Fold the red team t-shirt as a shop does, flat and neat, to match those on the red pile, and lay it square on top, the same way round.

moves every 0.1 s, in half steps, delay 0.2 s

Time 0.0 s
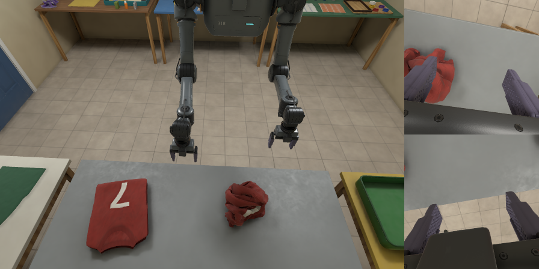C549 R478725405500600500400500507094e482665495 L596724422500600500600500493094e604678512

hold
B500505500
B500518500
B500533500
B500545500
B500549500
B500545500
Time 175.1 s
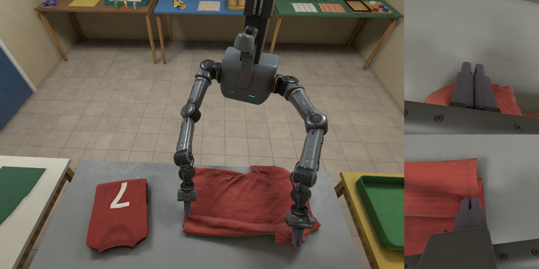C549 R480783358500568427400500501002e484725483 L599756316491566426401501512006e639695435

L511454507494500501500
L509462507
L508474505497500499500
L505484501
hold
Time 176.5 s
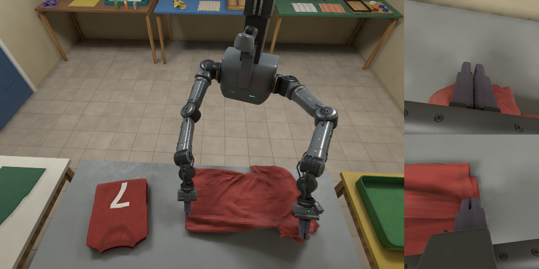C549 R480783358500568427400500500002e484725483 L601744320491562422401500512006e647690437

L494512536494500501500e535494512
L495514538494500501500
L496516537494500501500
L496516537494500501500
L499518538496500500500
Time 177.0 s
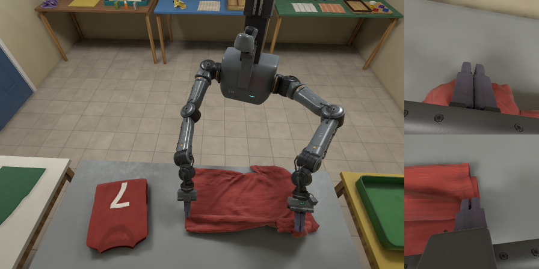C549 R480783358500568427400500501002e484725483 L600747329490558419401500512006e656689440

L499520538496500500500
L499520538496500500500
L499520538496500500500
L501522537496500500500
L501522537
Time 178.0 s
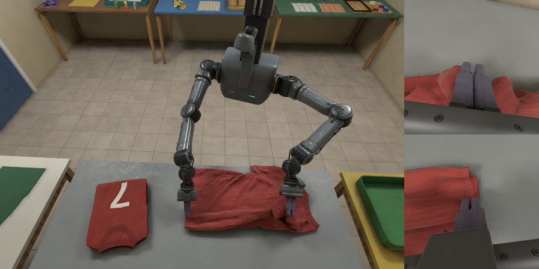C549 R479783358499568427400500501002e484725483 L600758350490550414401500512006e670695446

L502528531e510506506
L502528531497500499500
L501530530
L501532530498500501500e516528507
L503532528498500501500
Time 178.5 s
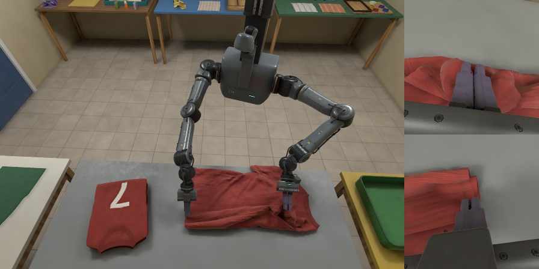C549 R480783358499568427400500501002e484724483 L601766358490548413401500512006e673697448

L502530527
L502524522498500501500
L502518515
hold
L499504503
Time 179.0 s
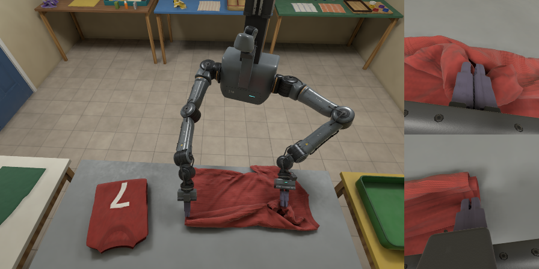C549 R479783358499568427400500501002e484725483 L601773365490547412401500511006e676702449

hold
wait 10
L500500500500500500539
hold
hold
hold
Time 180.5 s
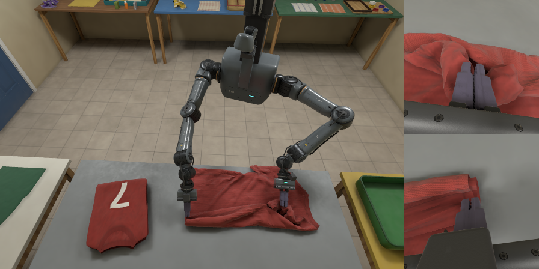C549 R480783358499568427400500501002e484725483 L601774365490547412401500512006e676702449

hold
hold
hold
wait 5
L499490503502500499500
L500478507506502499500
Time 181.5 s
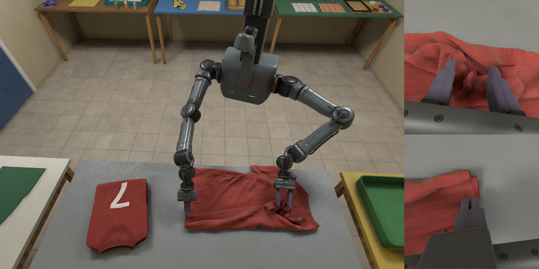C549 R479783358499568427400500501002e484725483 L601774365490547412401500512045e676702449

L501466509511502498500
L503456512515500498503
L502452515515500498500
L503454517515500498506
L503456517512500497500
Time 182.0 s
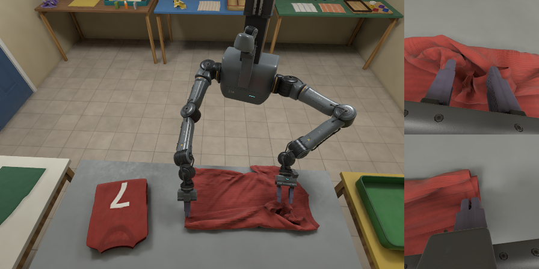C549 R480783358499568427400500501002e484725483 L601765368489555417401500513045e678698451

L503452517512500497503
L504454519512500497500
L507454519511498498504
L508454521511498498500
L507456519511500498500e499472505
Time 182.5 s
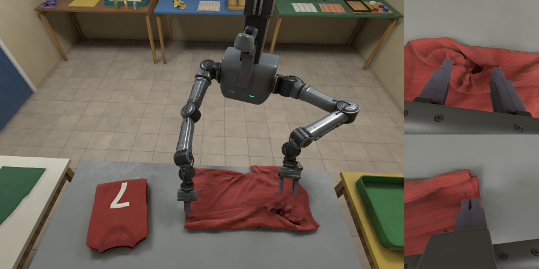C549 R479783358499568427400500501002e484725483 L603752373490564424401501513058e678692452

L505464516509500499500
L504476511507500500500
L503488505504500500500
L501496502502500499503
hold
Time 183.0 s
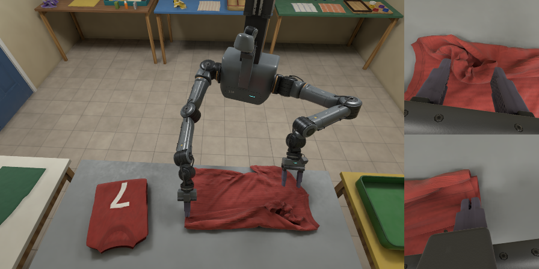C549 R479783358499568427400500501002e484725483 L604743377491570430401500513058e679688454

hold
hold
hold
hold
L501504497502506496500
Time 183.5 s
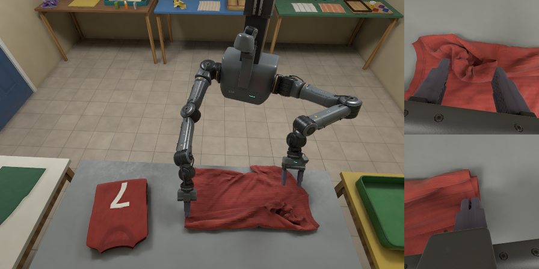C549 R479783358499568427400500501002e484725483 L604742377491571430401500513061e678688454

L500506493503512493497
L501508490506518490500
L503510489509522488500
L500510488509526488496
L500510488508526486497
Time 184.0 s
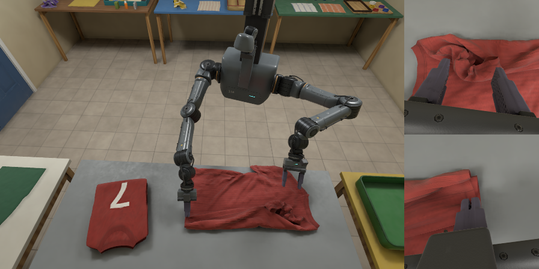C549 R480783358499568427400500501002e484725483 L605744375488575435404507526058e679688454

L503510489510526485500
L503510489511526487500
L502510487509524488500
L502510487508524486497
L503510489508526486500
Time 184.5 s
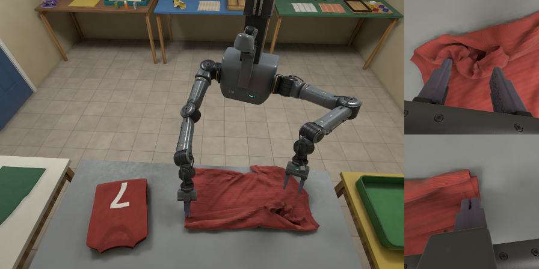C549 R480783358499568427400500501002e484725483 L605747372483582445415516550055e677688452

L503510489510526485500e482488490
L503510489510524485500e476484487
L503510489508524486497
L505510488509526488500
L505510488511526487500
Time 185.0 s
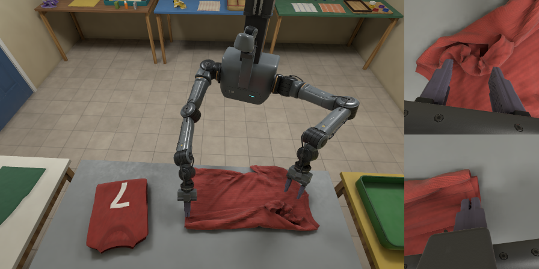C549 R480783358499568427400500501002e484725483 L606750369483588456432522570049e671685449

L503510489510526485500
L503510489508524486496
L503510489508524486500
L506510490508526486500
L505510488510526485500
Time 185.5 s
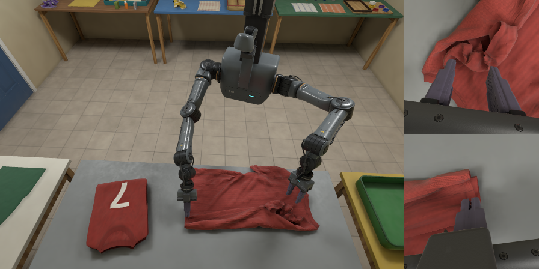C549 R479783358499568427400500501002e484725483 L607753366486594469455522586045e662683445

L505510488510524485497
L503508489509524488500
L506510490509526488500
L507510489510526485500
L505510488510524485500
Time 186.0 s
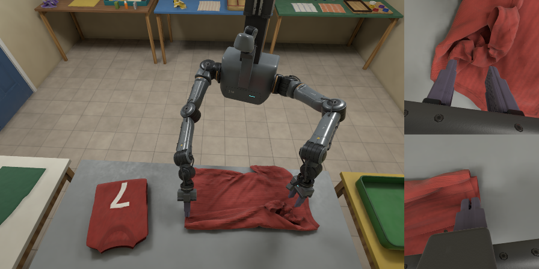C549 R479783358499568427400500501002e484725483 L608756363492598480481518596042e650681440

L501508490507520489500
L503506493505514492497
L503502498501506495497
L502500499499502498497
hold
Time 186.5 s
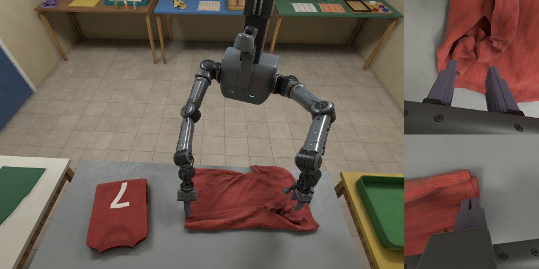C549 R479783358499568427400500501002e484725483 L609757360499599486498514599039e639681438

hold
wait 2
L501506502502498499500
L501512502
L499518503503498501500
L500522504503498501496
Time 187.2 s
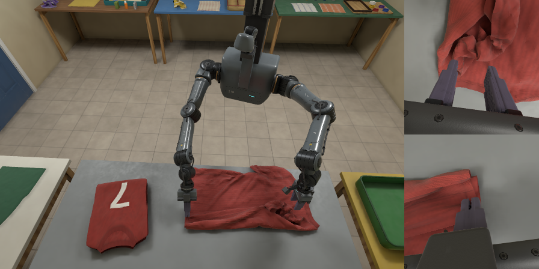C549 R480783358499568427400500501002e484725483 L609758360500599487497513599039e638682437

L500524504503496501500
L501524502503496501494
L501524502503498501500
L499522503504498500500
L501522502504496500500
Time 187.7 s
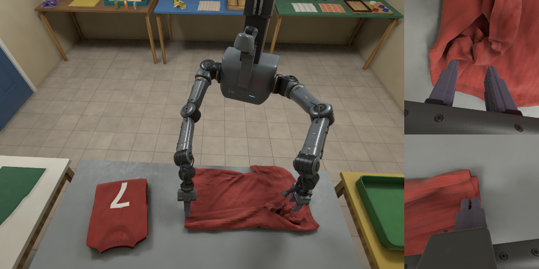C549 R480783358499568427400500501002e484725483 L609765361499599489495511599034e638685436

L500524500
L500524500
L500524500
L500524500
L500524500
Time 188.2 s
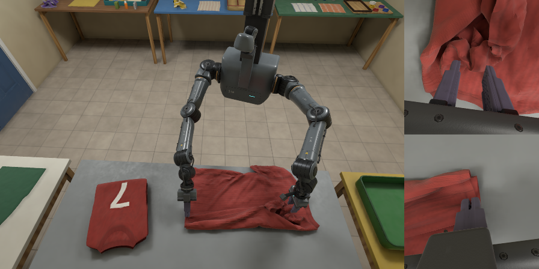C549 R480783358499568427400500501002e484725483 L609771362500600491493508599033e636689435

L500524500
L500524500
L500518500
L500512500500500500497
L500506500500500500509
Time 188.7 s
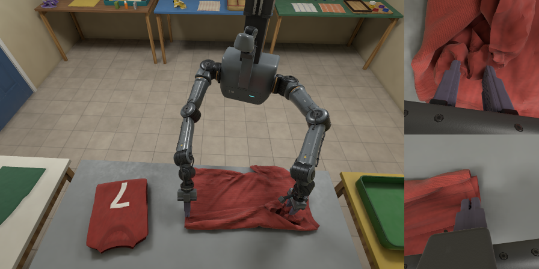C549 R480783358499568427400500501002e484725483 L609778362500600491493508599033e637692435

hold
hold
hold
hold
hold
hold
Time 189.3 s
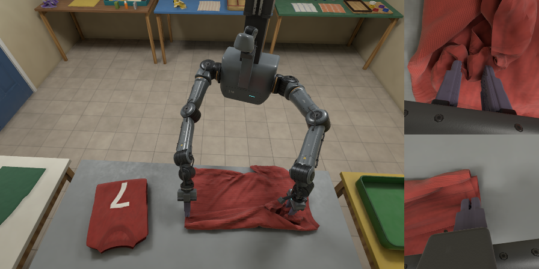C549 R479783358499568427400500501002e484725483 L609779362500600491493508599030e637693435

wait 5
L500502500500500500494
L500502500500500500490
L500502500500500500490
L499502498500500500490
L501502497500500500490
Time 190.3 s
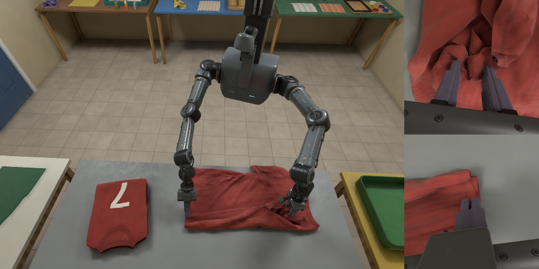C549 R479783358499568427400500501002e484725483 L609779362500600491493508599032e637693435

L500502500500500500490
L500502500500500500490
L500502500500500500491
L500500500500500500496
hold
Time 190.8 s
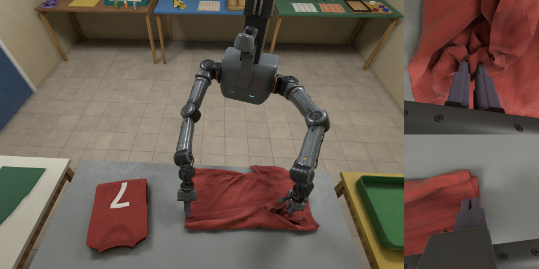C549 R480783358499568427400500501002e484725483 L609780361500600491493509599008e636693435

L500500500501500502495
hold
L499502498
hold
L500500500
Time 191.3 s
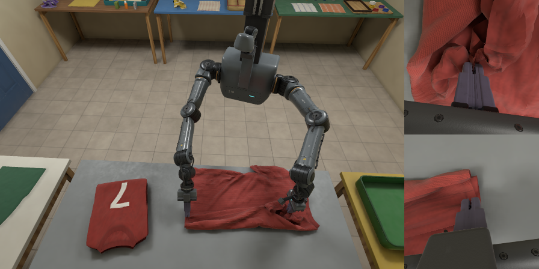C549 R480783358499568427400500501002e484725483 L609780361499600492493508599003e636693435

hold
hold
hold
hold
hold
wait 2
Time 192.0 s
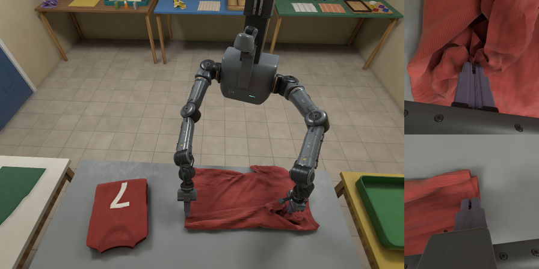C549 R479783358499568427400500501002e484725483 L609780361499600492493508599003e636693435

L500490496497500499500
L500478493495500499500
L501466486491502501500
L500458481491504501500
L499454479490504499500
L498454478490502499500
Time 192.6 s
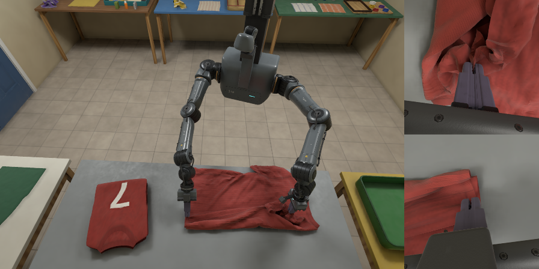C549 R480783358499568427400500501002e484725483 L610773358499599486494514599003e638690435

L499456475488502500500
L501458474487504501500
L500458472486504499500
L499458470483502499500
L498458469481502500500
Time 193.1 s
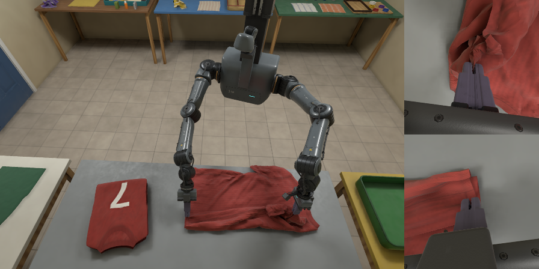C549 R480783358499568427400500501002e484725483 L609761351498597475497525597003e639684437

L499460468484504500500
L498460466483504499500
L496460463481504500500
L496462463482504501500
L498462462484504500500
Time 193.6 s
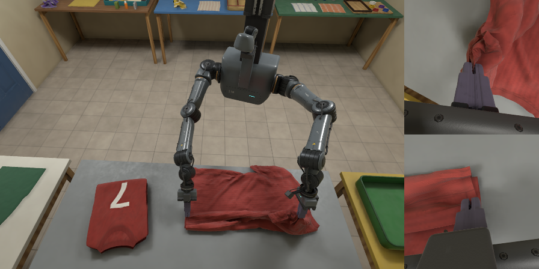C549 R479783358499568427400500501002e484725483 L608749342498591459500541591003e640681438

L498470469486502499500
L498480478490502499500
L500490488
L501496497497500499500
hold
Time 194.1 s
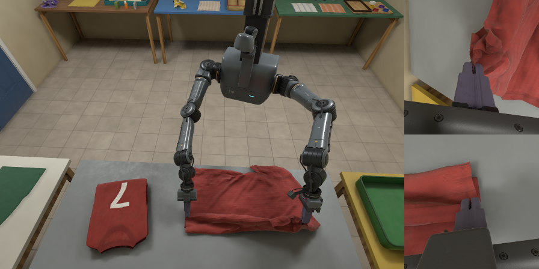C549 R479783358499568427400500501002e484725483 L608742335496587450502550587003e639679438

hold
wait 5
R497500502 L497500499
R490500503500502500500 L491500496500502500500 B500500503
R482500509 L479500496 B500500506
R475500513500504500500 L471500494500504500500 B500500509
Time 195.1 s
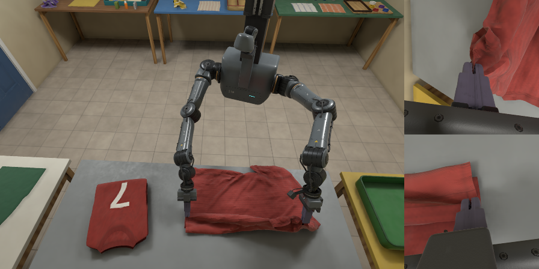C549 R479783358499568427400500501002e483725483 L608742335497586450503551586003e639679438

R465500516500506500500 L461500493500506500500 B500500512
R458500520500506500500 L454500493500506500500 B500500515
R453500523500506500500 L448500491500506500500 B500500518
R450500525500508500500 L443500490499508498500 B500500520
R446500527500508500500 L438498490497508499500 B500500520
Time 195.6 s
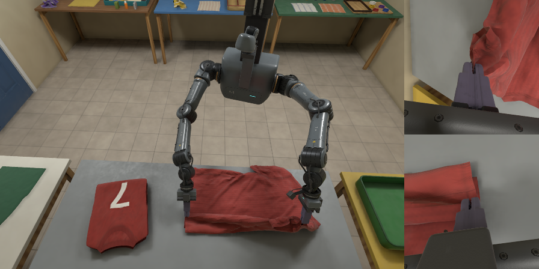C549 R479783358499568427400500501002e475728484 L607742335497587450502550587003e634681440

R442500528500508500500 L436498489498508501500 B500500521
R440500529500510500500 L436500489500510500500 B500500522
R442500528500510500500 L436500489500510500500 B500500522
R445500526500508500500 L437500488500508500500 B500500521
R448502526500508500500e461500525 L440500489500508500500e428526501 B500500519
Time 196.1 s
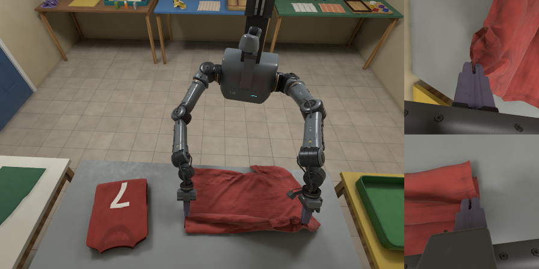C549 R479783358499568427400500501002e468732484 L608742335497586450503550586003e627684443

R452500524500508500500 L445500491499506498500e439524499 B500500518
R457498521500506500500 L454500493499506498500 B500500516
R465500516500506500500 L461500493500506500500 B500500513
R472500512 L470500492498504501500 B500500510
R480502510500502500500 L478498494498502501500 B500500508
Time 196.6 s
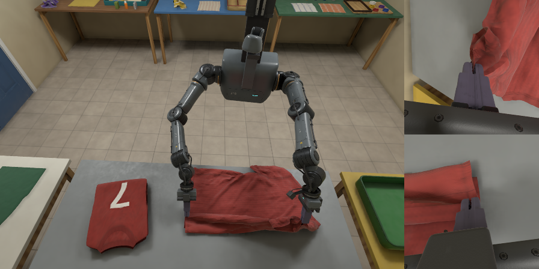C549 R479783358499568427400500501002e463732483 L608742335497586450503550586003e617691447

R489500504500502500500 L488498495500502500500 B500500505
R498500501
hold
hold
hold
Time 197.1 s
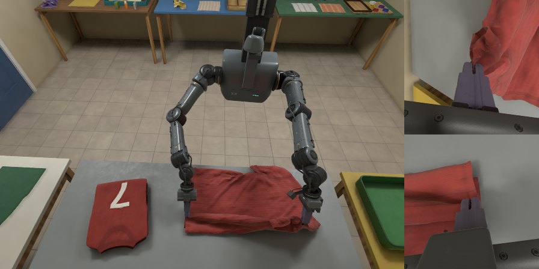C549 R479783358499568427400500501002e462733483 L608742335497586450503550586003e617692448

L500500500
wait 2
R500498500
R501490497497500499500 L501494495496500500500
R500480493496500500500 L500490488491500501500
R499470487493500500500 L500484484487500501500
R499462479490500499500 L499480479482500501500
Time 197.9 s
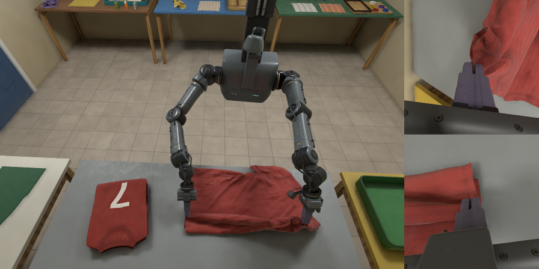C549 R479781357499567426400500501002e462732483 L608741334497585447502553585003e617692448

R498462478488500500500 L501480478482500501500
R500466477488500500500 L501480478482500501500
R500470477488500500500 L500482477480500502500
R499472475488498500500 L500484477482500501500
R499474470487498501500 L500488477481502500500
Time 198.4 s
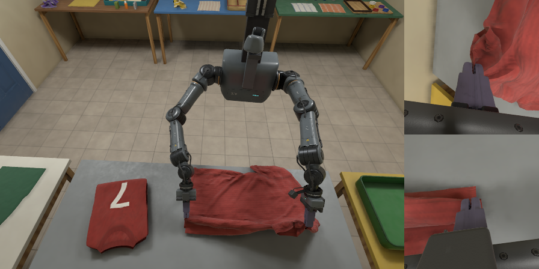C549 R479771351500559419400500500002e462730482 L608736328495575434501566575003e628687448

R498476469484500500500 L497490476483502499500
R498480466484502500500 L501490478484502500500
R497482464484502500500 L499492479484502500500
R498484462484500500500 L502494476483502499500
R498486462484500500500 L500494477486502499500
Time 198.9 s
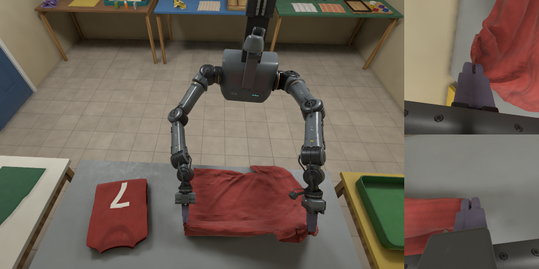C549 R479765342500547412400500500002e467730479 L608733322495563423503577563003e634687447

R498488466487500498500 L499496482488500500500
R499492475490500499500 L500496488490500499500
R499496487 L501498495
hold
hold
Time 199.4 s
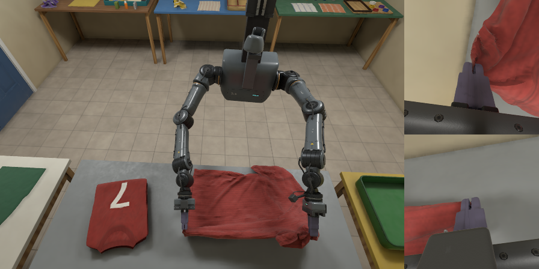C549 R478762334500537407400500500002e474729475 L608732318494556417504583556003e635689447

hold
hold
hold
hold
hold
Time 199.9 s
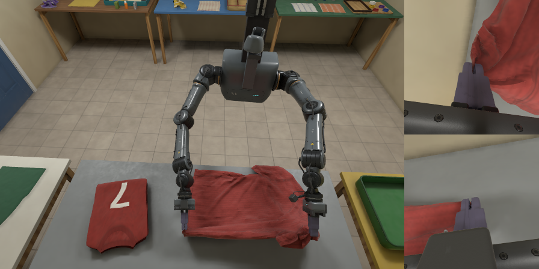C549 R478762334500537407400500500002e474730475 L608732318494556417504583556003e635689447

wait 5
R500506500503500501500 L504514500
R500514500 L510530501
R500518500504500500500 L516542504502500499500
R499520503507502500500 L518546508
R499514503509502499500 L514536512
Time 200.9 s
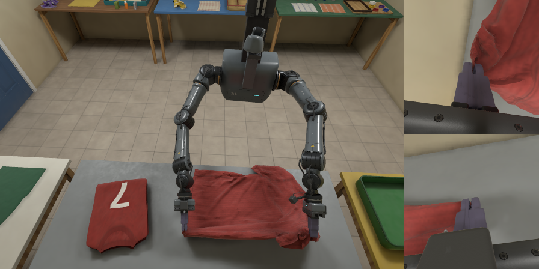C549 R478765335501540408400500499002e475729474 L610738319495556418504583556003e637691447

R499510505509500499500 L511520519503500501500e537504504
R500502512507500500500 L507508531
R501498521505500501500 L505504544
R500500528504500500500 L504500549502500499500
R501502530504500500500e463502520 L503502552504500500500
